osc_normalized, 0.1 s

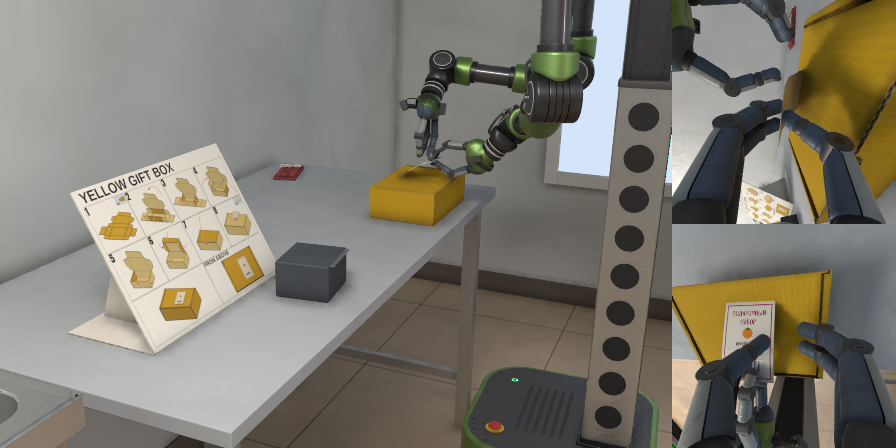R 431 -76 140, 6 17 -98, -4 -98 -17, 29, tips 0 -24 146, 12 23 147, -12 23 147. L 377 -14 132, 98 -5 -19, -19 1 -98, 0, tips 0 5 144, 12 -8 146, -12 -9 146. Base. Camera -177 1975 632, 37 -88 -31, -92 -39 0

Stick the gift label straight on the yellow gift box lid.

[0.018, 0.068, -0.030, -0.074, 0.018, -0.002, 0.53, 0.000, 0.000, 0.000, 0.000, 0.000, 0.000, 0.000, 0.000, 0.000, 0.001, -0.001, -0.033, 0.007, 0.137, 0.002, 1.00, 0.000, 0.000, 0.000, 0.000, 0.000, 0.000, 0.000, 0.000, 0.000, 0.000, 0.000, 0.000]
